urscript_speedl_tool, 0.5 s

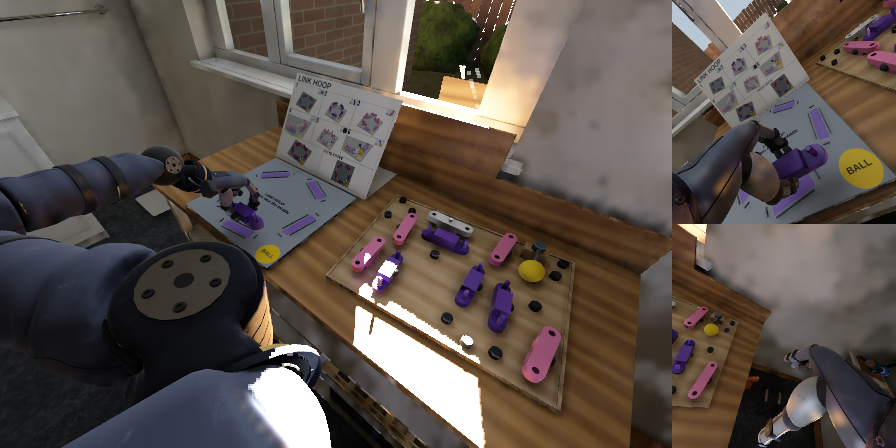R 427 221 90, 0 100 0, 83 0 56, 96, tips 15 -12 123, 21 106 124, 4 106 125, -13 107 122, -28 104 102. L -228 460 539, 9 99 7, -60 11 -79, 31, tips 15 -22 124, 24 -69 125, 7 -67 125, -10 -43 56, -22 -42 51. Head 56 43. Camera 1283, 0 68 73, 100 0 0

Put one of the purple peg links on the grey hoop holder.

speedl(in_tool([0.000, 0.000, 0.000, 0.00, 0.00, 0.00]), a=5) # right
rq_move(0) # right
set_thumb([0.000, 0.000, 0.000]) # right
set_index([0.000, 0.000, 0.000]) # right
set_middle([0.000, 0.000, 0.000]) # right
set_ring([0.000, 0.000, 0.000]) # right
set_little([0.000, 0.000, 0.000]) # right
speedl(in_tool([-0.073, 0.023, 0.075, 0.05, -0.01, -0.20]), a=5) # left
rq_move(212) # left
set_thumb([0.000, 0.000, 0.000]) # left
set_index([0.000, 0.000, 0.000]) # left
set_middle([0.000, 0.000, 0.000]) # left
set_ring([0.000, 0.000, 0.000]) # left
set_little([0.000, 0.000, 0.000]) # left
set_head([0.00, 0.00])
